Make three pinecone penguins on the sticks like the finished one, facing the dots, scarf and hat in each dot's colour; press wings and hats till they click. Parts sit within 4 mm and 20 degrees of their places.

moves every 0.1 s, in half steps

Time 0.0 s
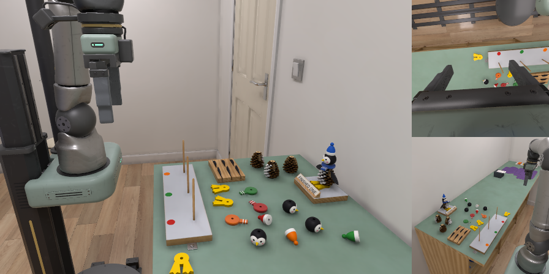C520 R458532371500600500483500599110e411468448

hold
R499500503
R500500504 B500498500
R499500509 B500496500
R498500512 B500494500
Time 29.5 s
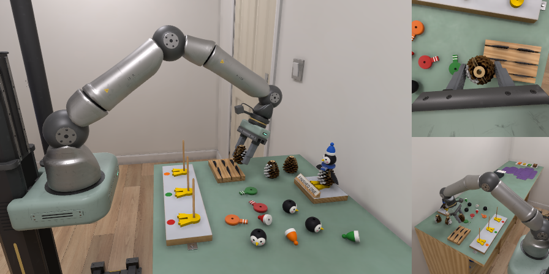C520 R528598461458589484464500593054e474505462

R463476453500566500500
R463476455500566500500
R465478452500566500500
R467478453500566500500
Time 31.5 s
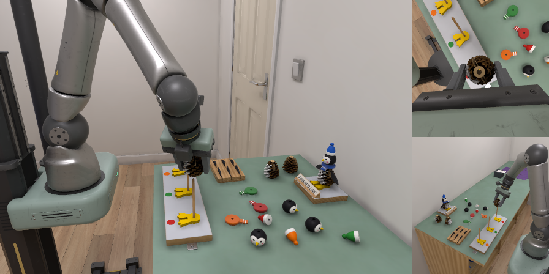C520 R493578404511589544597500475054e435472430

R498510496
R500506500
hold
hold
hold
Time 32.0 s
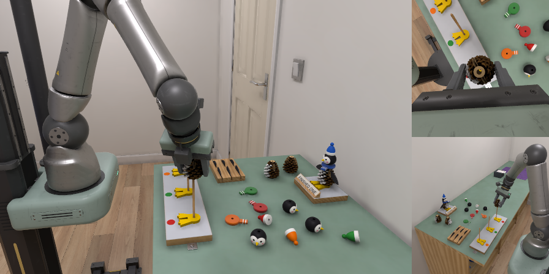C520 R493579404511589544597500476054e436472430

R501506502501500497500
R501512502500500496500
R500514500
R500512500
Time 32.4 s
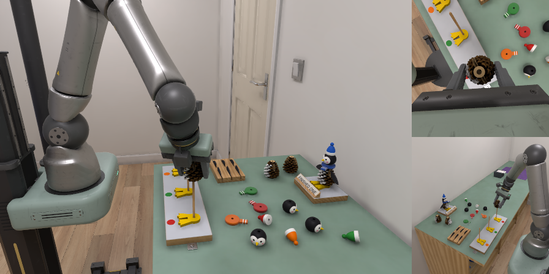C520 R493581404512589544597499476054e437473430

hold
hold
hold
R500530500
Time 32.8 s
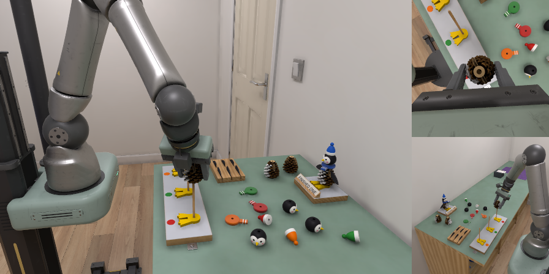C520 R493582404512589544597499476054e438473430

R500560500e550524500
R501570502
R501566502
R500566500500500500504
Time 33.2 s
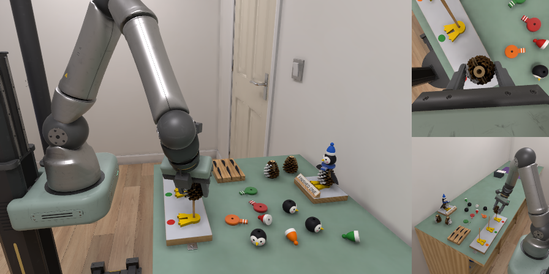C520 R493596404512589544597499476054e449478429

R500566500
R500554500
R500540500
R500524500
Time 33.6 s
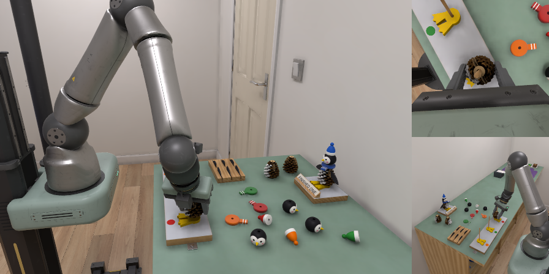C520 R493608404512589544597499476054e458484426

R500514500
hold
hold
R500502500500500500519
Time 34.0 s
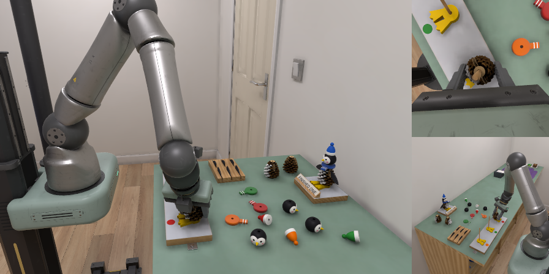C520 R493610404512589544597499476054e460485426

hold
hold
R500498500
hold
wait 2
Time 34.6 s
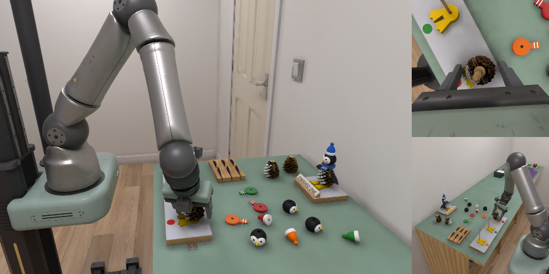C520 R493610405512589544597499476073e460485426

R501468502
R506438504
R525424522
R549424544
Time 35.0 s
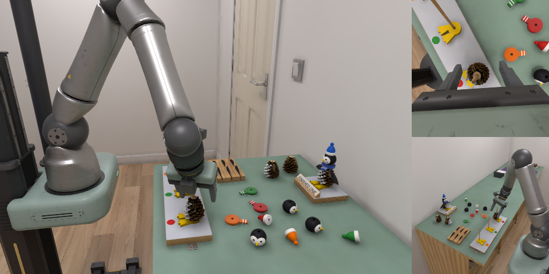C520 R497597408512589544597499476073e452480429

R570448564
R581478574
R588498580e531518541
R588504580500500500500
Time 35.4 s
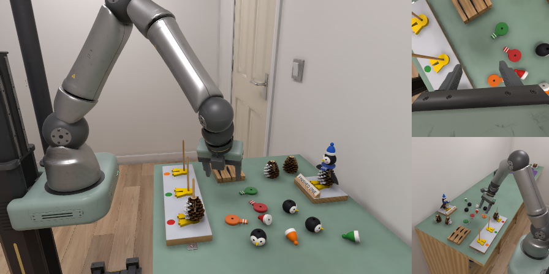C520 R515592424512589544597499476073e452480437

R591508581
R590510579
R590510579
R590508579500500500500
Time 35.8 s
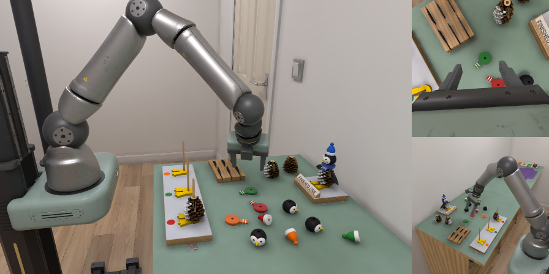C520 R535594442511589544597500476073e461487446

R588508580
R587508578
R590508579
R592510578e545562535
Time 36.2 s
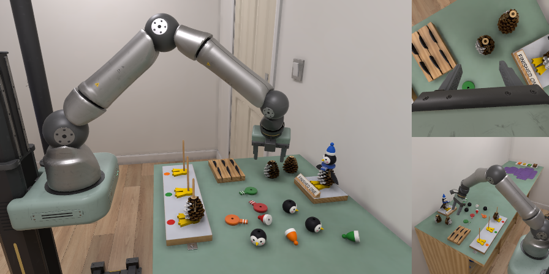C520 R555595460511589544597500476073e471498453

R590510579e547568534
R587508578
R582508572
R575508564500500500500
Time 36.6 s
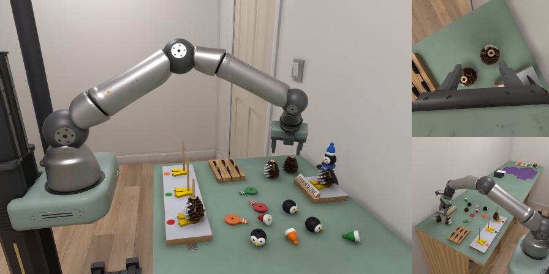C520 R574597477510589544597500476073e481514459

R555506544
R534504525
R515500509501500497500
R505500502
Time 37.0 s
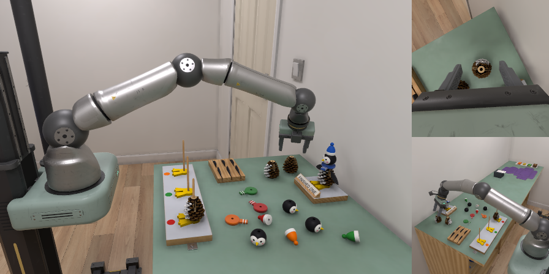C520 R580598483510589544597500477073e486524459

hold
hold
R501534497500500500507
R499566498
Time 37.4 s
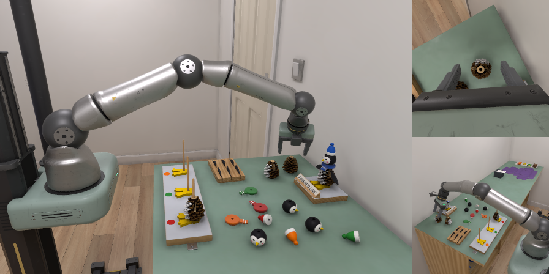C520 R580603482511589544597500477080e487525459

R500576500
R500562500
R500548500
R500532500
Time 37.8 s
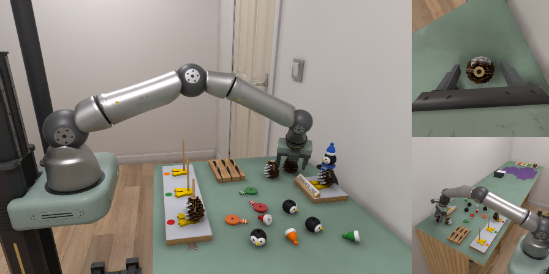C520 R580616483511589544597500477080e489531459

R500514500
hold
hold
R500500500
R500500500500500500467
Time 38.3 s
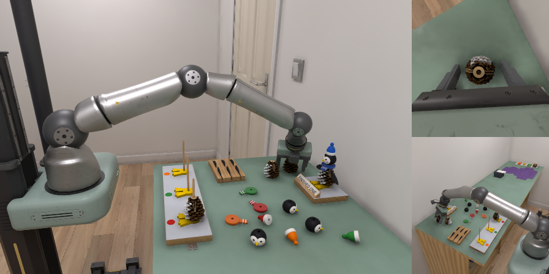C520 R580617483511589544597500477080e490532459

hold
hold
hold
R499496498
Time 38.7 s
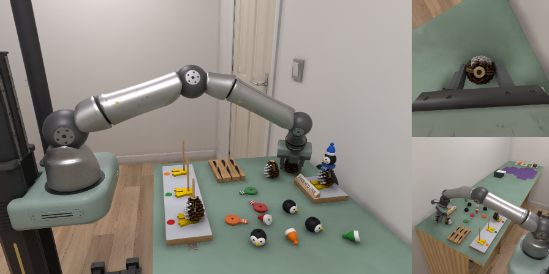C520 R580617483511589544597500477053e490532459

R496470491
R489440483500494500500e486462497
R467420473500476500500e481448491
R444416465500458500500e478440483
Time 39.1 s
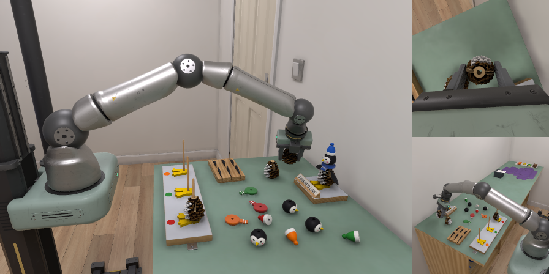C520 R575603478506589545599499489053e487524458

R426428459500444500500e478442479
R416446460499436503500
R407462461499432503500
R402470459501430502500
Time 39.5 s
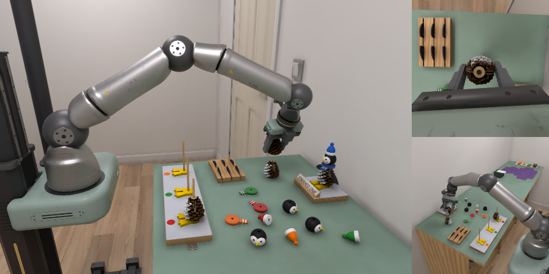C520 R556592469484589542593499537053e481511454

R401476457501430502500
R401478457498430501500
R401476457498430501500
R403476456499430503500
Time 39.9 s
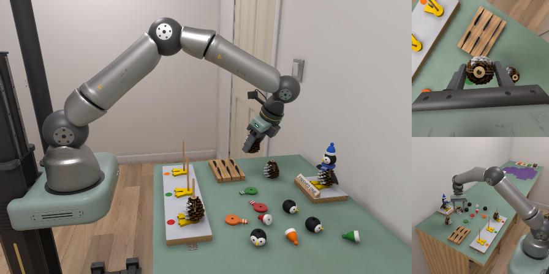C520 R535586460465589528562499578053e473500453

R404478454499430503500
R404476454498430501500
R406476453498432501500e441448503
R407476455498430501500
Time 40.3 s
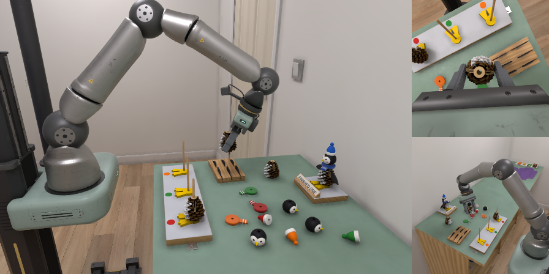C520 R514581449456589507515500599053e461489452

R406478453498430501500
R405478451500434500500
R407484455501448502500
R412490457498464501500
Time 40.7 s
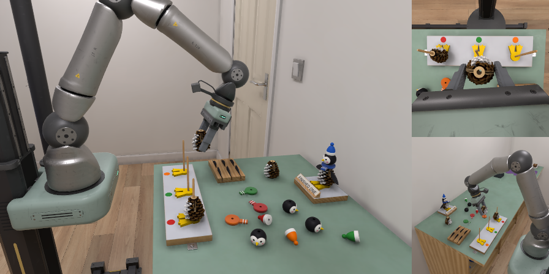C520 R493577439457589488471499596053e444477449

R435500469498482501500
R460508482
R483512492
R496510495
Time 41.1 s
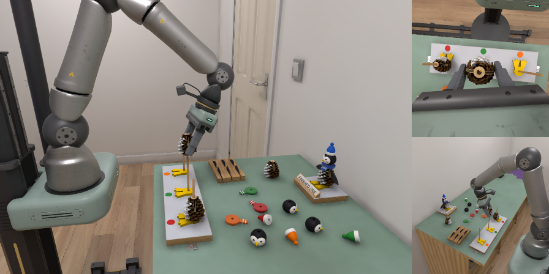C520 R485578436457589485467500594053e437473446

hold
R501502502
hold
hold
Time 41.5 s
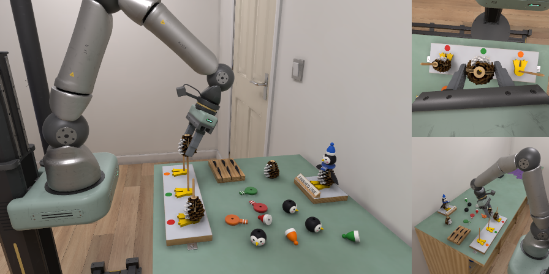C520 R485579436457589485467500594053e437474446

R500506500
R500512500501498502500
R500514500
R502518499
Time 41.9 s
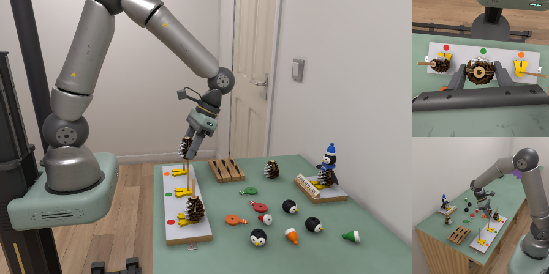C520 R485582436457589485466499594053e439474446

R500538500
R500558500
R500566500
R500568500
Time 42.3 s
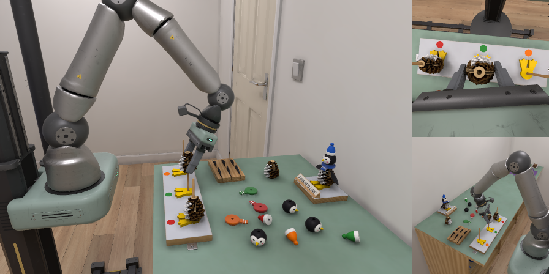C520 R485594436456589485466499594053e446478449

R500568500
R500564500
R500552500
R500538500
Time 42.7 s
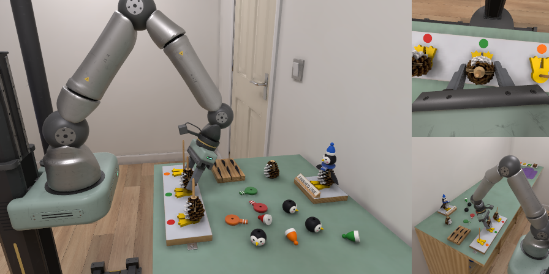C520 R485607436456589485466499594053e455484451

R500524500
R500514500
hold
hold
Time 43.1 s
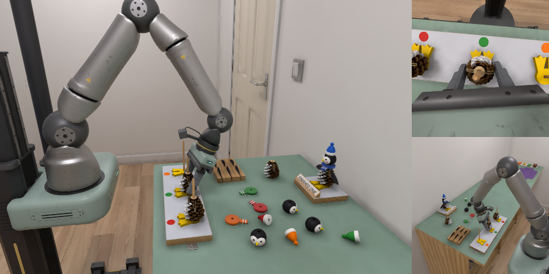C520 R485610436457589485466499594053e457485452

R500504500500500500520
hold
R500502500
hold
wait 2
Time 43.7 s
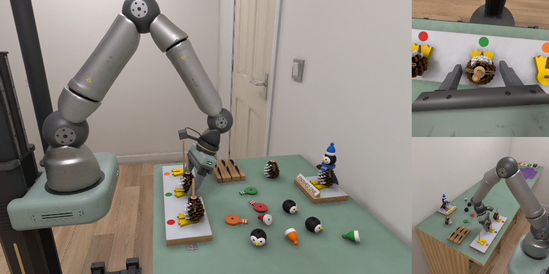C520 R485610436457589485466500594073e457486452

R515474505500500500507e490494507
R533450512500498500500
R558448525500486500500
R583458537500472500500
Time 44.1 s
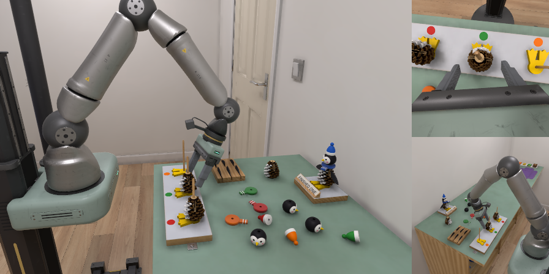C520 R493602438458589483462499592080e455484453

R597474544500460500500
R602488546500450500500
R607496548500446500500
R608500550499446498500
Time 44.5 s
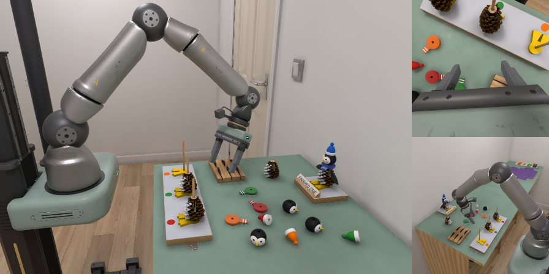C520 R516598449466589469432499573080e463492459

R606502551499446498500
R606502551500446500500
R608502550502446499500
R607502548501448497500
